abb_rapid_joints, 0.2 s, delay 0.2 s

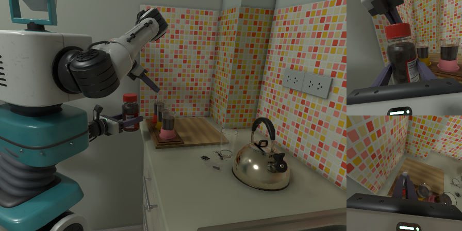R joints 116 -3 -120 80 -104 83 114, 609 -49 200, 63 -39 -67, -52 -85 0, 9. L joints 14 16 -72 111 112 66 80, 467 -21 87, 99 -16 0, -16 -99 0, 74. Torso joints 388. Base. Camera -332 -654 437, 84 45 -32, 48 -87 5
T_ROB_R: MoveAbsJ [116.0,-3.4,-119.8,80.2,-103.8,82.7,114.1], vmax, fine, tool0;
T_ROB_R: g_MoveTo 8.7;
T_ROB_L: MoveAbsJ [13.5,15.9,-71.9,110.6,112.2,65.7,79.9], vmax, fine, tool0;
T_ROB_L: g_MoveTo 74.0;
Set_torso [388.2];
Set_base [0.0,0.0,0.0];

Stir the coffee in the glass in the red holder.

T_ROB_R: MoveAbsJ [116.0,-2.6,-119.7,77.0,-103.5,81.9,110.3], vmax, fine, tool0;
T_ROB_R: g_MoveTo 0.0;
T_ROB_L: MoveAbsJ [13.5,15.9,-71.9,110.7,112.2,65.7,79.8], vmax, fine, tool0;
T_ROB_L: g_MoveTo 64.2;
Set_base [0.2,0.0,0.0];
